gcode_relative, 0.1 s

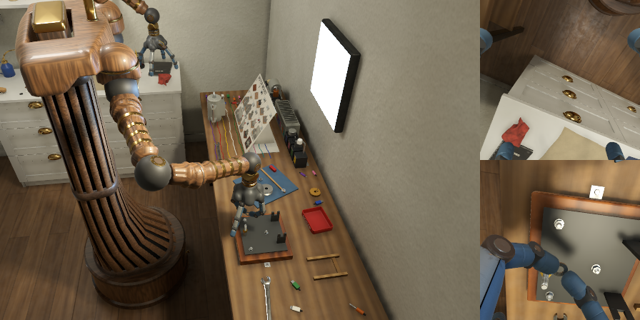R 481 -566 943, 0 1 -100, 66 -75 0, 11, tips 0 -15 163, 122 0 174, 0 16 164, -128 0 172. L 329 528 1128, 0 0 -100, -49 -87 0, 195, tips 0 110 179, 110 0 179, 0 -110 179, -110 0 179. Base. Camera 46 -1587 2166, 27 71 -64, 94 -34 2

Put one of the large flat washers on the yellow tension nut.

T1 G91 G1 X-8.6 Y-13.4 Z2.6 A-0.2 B0.1 C0.1 S0.0
T2 G91 G1 X0.1 Y-0.3 Z0.1
